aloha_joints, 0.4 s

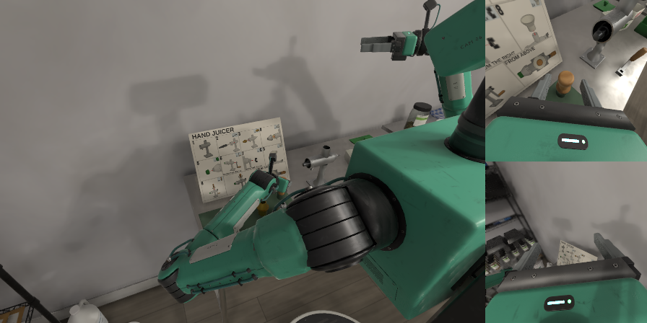R joints 61 48 -14 134 -105 66 28, 496 -168 617, 67 73 -10, 73 -68 -5, 110. L joints 30 39 -56 116 -139 43 7, 544 41 109, 48 -67 -57, -82 -58 0, 60. Torso joints 765. Base. Camera -122 471 796, 74 -29 -60, -37 -93 -1
[0.529, 0.684, -0.973, 2.022, -2.424, 0.755, 0.119, 0.54, 1.065, 0.830, -0.236, 2.335, -1.835, 1.154, 0.495, 1.00, 0.765, 0.000, 0.000, 0.000]

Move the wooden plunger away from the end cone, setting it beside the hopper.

[0.530, 0.635, -0.987, 1.960, -2.443, 0.738, 0.103, 0.54, 1.065, 0.830, -0.236, 2.336, -1.835, 1.154, 0.495, 1.00, 0.765, 0.000, 0.000, 0.000]
